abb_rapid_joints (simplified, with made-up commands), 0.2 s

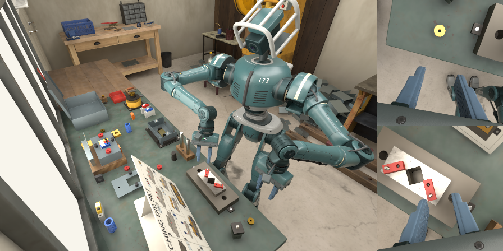R joints 93 22 -97 102 -106 71 56, 479 2 114, 31 17 -93, 47 -88 0, 34. L joints 63 54 -52 105 -105 102 30, 473 283 134, 11 -3 -99, -22 -98 0, 44. Torso joints 403. Base. Camera 982 382 788, -58 -54 -61, -66 75 -3
T_ROB_R: MoveAbsJ [92.8,21.5,-96.8,102.4,-105.8,71.5,56.0], v10, fine, tool0;
T_ROB_R: g_MoveTo 34.0;
T_ROB_L: MoveAbsJ [62.9,54.2,-52.2,104.8,-105.1,102.4,30.2], v10, fine, tool0;
T_ROB_L: g_MoveTo 43.7;
Set_torso [403.0];
Set_base [0.0,0.0,0.0];

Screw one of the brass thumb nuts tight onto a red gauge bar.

T_ROB_R: MoveAbsJ [95.5,29.0,-95.2,109.5,-103.2,74.6,57.4], v300, fine, tool0;
T_ROB_L: MoveAbsJ [62.7,48.2,-55.6,94.2,-108.6,100.7,25.3], v300, fine, tool0;
Set_base [0.2,0.0,0.0];
